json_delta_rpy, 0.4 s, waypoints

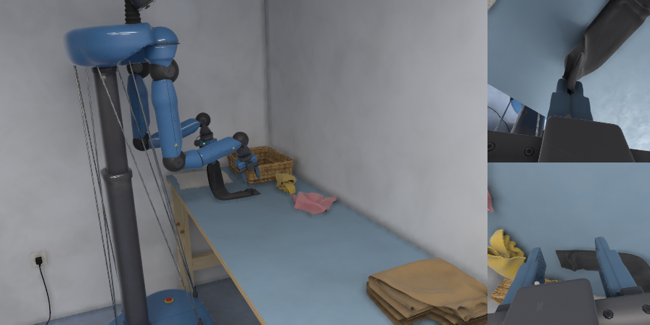R 472 -142 150, 31 21 -93, -95 11 -29, 60. L 378 113 189, 14 -2 -99, 39 -92 8, 5. Base. Camera -389 -1885 788, 41 87 -28, 90 -44 -5

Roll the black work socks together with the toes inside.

{"right": {"position": {"x": -2.1, "y": 1.3, "z": 11.9}, "rotation": {"roll": 4.0, "pitch": -9.3, "yaw": -5.1}, "grip": 0.68}, "left": {"position": {"x": 26.5, "y": -15.7, "z": 46.1}, "rotation": {"roll": -3.7, "pitch": -7.3, "yaw": -0.8}, "grip": 0.03}, "base": {"forward": -0.1, "left": 0.0, "turn_left": 0.0}}
